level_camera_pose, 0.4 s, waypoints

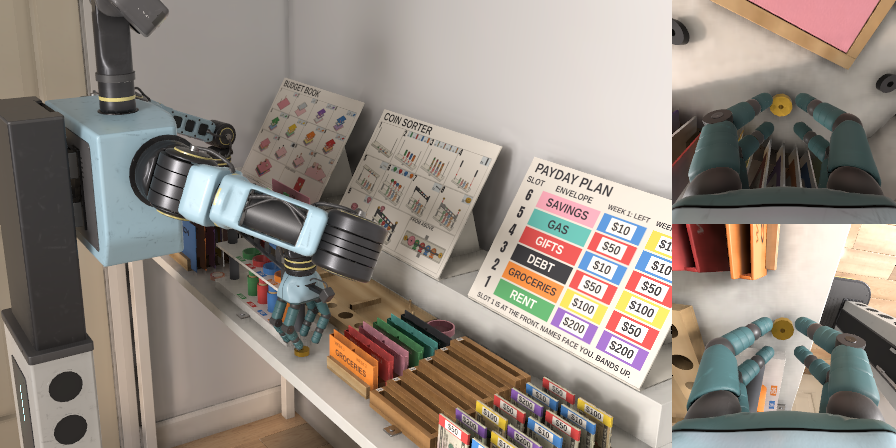R -64 747 1471, 0 100 0, -77 0 -64, 22, tips 19 -19 131, 19 19 131, -19 20 131, -19 -20 131. L -299 747 2165, 0 100 0, 59 0 81, 23, tips 19 19 131, 19 -20 131, -19 -19 131, -19 19 131. Base. Camera 788, 0 34 94, 100 0 0
R484687618500600500423500436022t500500500i500500500m500500500r500500500 L425687791500600500559500581023t500500500i500500500m500500500r500500500 B500500500

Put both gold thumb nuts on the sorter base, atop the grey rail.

R484693618500600500423500436013t500505500i500496500m500496500r500505500 L425693790500600500559500581011t500494500i500506500m500505500r500495500
